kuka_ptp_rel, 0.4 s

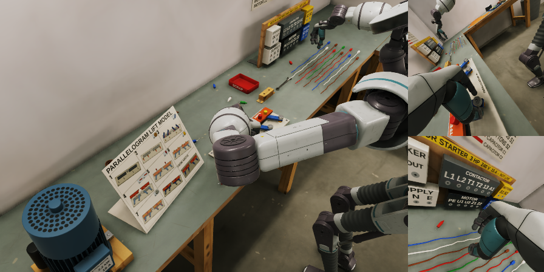R joints 111 89 -92 94 -122 56 -123, 663 -741 153, 0 0 -100, 77 -63 0, 38, tips 21 28 154, 34 87 154, 9 87 154. L joints 120 65 -117 122 107 -38 -50, 523 184 56, 1 -1 -100, 0 100 -1, 21, tips 21 -29 153, 22 -88 155, 9 -54 90. Torso joints 421. Base. Camera -24 1159 1085, 48 -57 -67, -77 -64 0

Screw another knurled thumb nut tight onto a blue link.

L: PTP_REL {A1 0.65, A2 0.40, A3 0.52, A4 0.53, A5 0.24, A6 -0.86, A7 0.50}
L: GRIP(23.7)
L: SET_thumb({thumb_x -0.1, thumb_y 2.3, thumb_z 0.0})
L: SET_index({index_x 0.1, index_y -1.3, index_z 0.0})
